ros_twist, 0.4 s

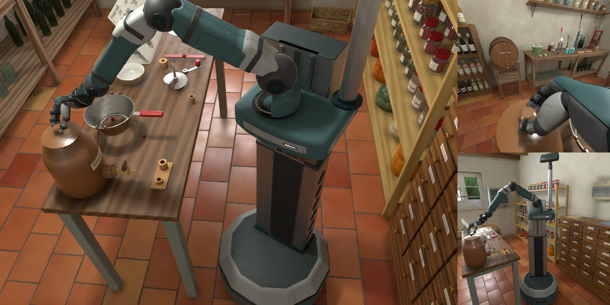R 425 -625 294, 61 -13 -78, -22 -98 -1, 27, tips 15 17 125, 21 59 126, 4 59 125. Base. Camera 829 414 1186, -52 -41 -75, -57 82 -5

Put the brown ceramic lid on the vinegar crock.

twist: {linear: {x: 0.001, y: 0.002, z: -0.003}, angular: {x: 0.00, y: 0.00, z: 0.00}}
gripper: {position: 0.025}
thumb: {thumb_x: -0.006, thumb_y: -0.055, thumb_z: 0.010}
index: {index_x: 0.002, index_y: 0.033, index_z: 0.011}
middle: {middle_x: -0.001, middle_y: 0.017, middle_z: 0.007}
cmd_vel: {linear: {x: 0.000, y: 0.000}, angular: {z: 0.000}}
